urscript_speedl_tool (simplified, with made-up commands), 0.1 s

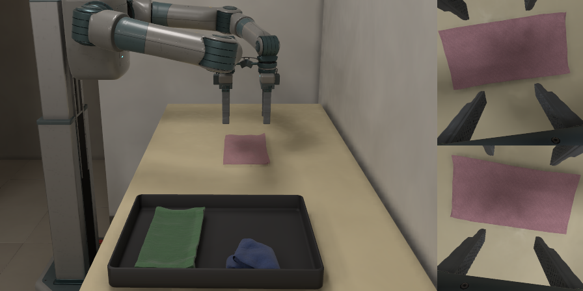R 23 527 1850, 0 100 -1, -3 -1 -100, 90. L 169 527 1846, 0 100 0, 3 0 100, 90. Base. Camera 653, 0 33 95, 100 1 0

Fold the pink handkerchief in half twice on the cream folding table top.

right: speedl(in_tool([0.010, -0.004, 0.206, 0.00, 0.00, 0.00]), a=5)
right: rq_move(77)
left: speedl(in_tool([0.000, 0.002, 0.213, 0.07, 0.06, -0.01]), a=5)
left: rq_move(77)
set_base([0.000, 0.000, 0.00])
